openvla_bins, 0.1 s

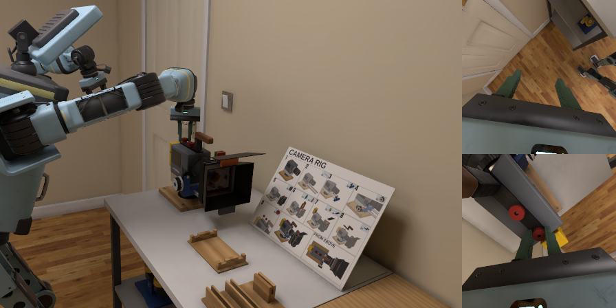R -177 -60 1470, -6 96 29, -100 -4 -8, 24. L -558 -220 1653, 22 87 44, -36 50 -79, 70. Base. Camera 1474, 6 -95 -29

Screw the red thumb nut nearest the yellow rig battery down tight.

128 128 128 128 128 128 1 128 128 128 128 128 128 162 128 128 128
